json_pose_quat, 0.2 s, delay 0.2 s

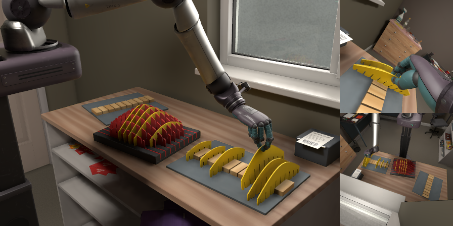R 554 -380 128, 1 -24 -97, 5 -97 24, 0, tips 15 40 124, 24 54 125, 6 54 125, -10 40 59, -21 40 54. Base. Camera -290 -931 632, 61 70 -37, 74 -67 -4
{"arm": {"position": [0.554, -0.380, 0.128], "rotation": [0.123, 0.992, 0.024, 0.004], "gripper": 0.000, "thumb": [0.015, 0.040, 0.124], "index": [0.024, 0.054, 0.125], "middle": [0.006, 0.054, 0.125], "ring": [-0.010, 0.040, 0.059], "little": [-0.021, 0.040, 0.054]}, "base": [0.000, 0.000, 0.000]}

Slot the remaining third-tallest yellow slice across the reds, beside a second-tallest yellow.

{"arm": {"position": [0.547, -0.325, 0.209], "rotation": [0.119, 0.993, 0.028, 0.005], "thumb": [0.017, 0.053, 0.119], "index": [0.022, 0.047, 0.123], "middle": [0.006, 0.048, 0.122], "ring": [-0.011, 0.042, 0.056], "little": [-0.021, 0.041, 0.051]}}
